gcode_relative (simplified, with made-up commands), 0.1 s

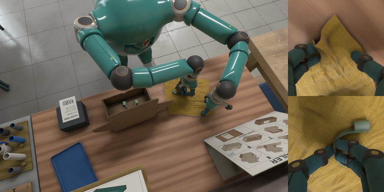R 465 148 803, 13 0 -99, -93 -35 -13, 0, tips 0 -11 146, 12 7 145, -12 5 145. L 574 215 796, -1 0 -100, 64 -77 -1, 50, tips 0 33 145, 12 -33 146, -12 -34 146. Base. Camera 715 -179 1646, -33 13 -93, 33 94 1

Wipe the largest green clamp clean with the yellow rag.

T1 G91 G1 X-20.3 Y-6.0 Z-0.8 A0.0 B0.0 C0.0 S0.1
T2 G91 G1 X0.0 Y0.0 Z0.0 A0.0 B0.0 C0.0 S49.9
